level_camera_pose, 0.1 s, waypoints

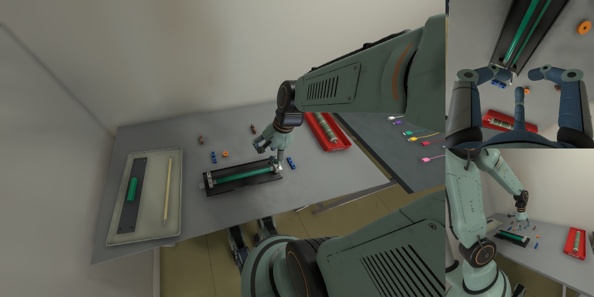R 172 473 297, -1 100 0, -23 -1 97, 31, tips 0 -24 133, 21 12 133, -20 12 133. Base. Head -14 56. Camera 591, 0 83 56, 100 0 0
R543618324499600500477499597031t500500500i500500500m500500500 B500500500 E500500

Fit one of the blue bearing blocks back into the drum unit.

R555620329499600500477500597030m501499500 E501497
